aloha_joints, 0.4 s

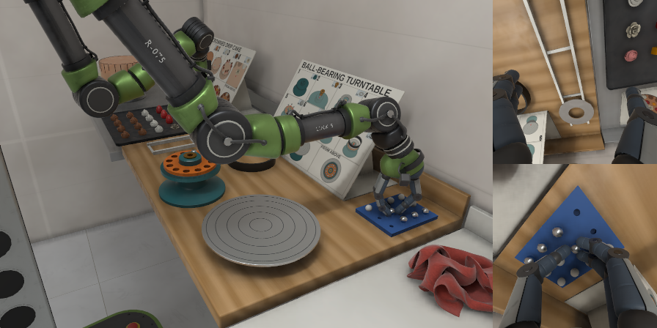R joints 15 26 68 -22 -60 -145, 656 -411 27, 0 0 -100, -71 71 0, 8, tips 0 -15 145, 12 11 147, -12 9 147. L joints 0 10 109 -36 -98 -126, 533 281 131, 0 -1 -100, 42 91 -1, 126, tips 0 86 139, 12 -85 140, -12 -85 140. Torso joints 662. Base. Camera -58 -837 522, 51 73 -45, 82 -57 0
[-0.006, 0.177, 1.904, -0.625, -1.713, -2.206, 1.00, 0.000, 0.086, 0.139, 0.012, -0.085, 0.140, -0.012, -0.085, 0.140, 0.263, 0.455, 1.191, -0.377, -1.049, -2.531, 0.06, 0.000, -0.015, 0.145, 0.012, 0.011, 0.147, -0.012, 0.009, 0.147, 0.662, 0.000, 0.000, 0.000]

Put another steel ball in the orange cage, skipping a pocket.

[-0.006, 0.177, 1.905, -0.624, -1.714, -2.207, 1.00, 0.000, 0.086, 0.139, 0.012, -0.085, 0.140, -0.012, -0.085, 0.141, 0.264, 0.453, 1.202, -0.374, -1.057, -2.536, 0.00, 0.000, -0.008, 0.143, 0.012, 0.004, 0.144, -0.012, 0.006, 0.144, 0.662, 0.000, 0.000, 0.000]
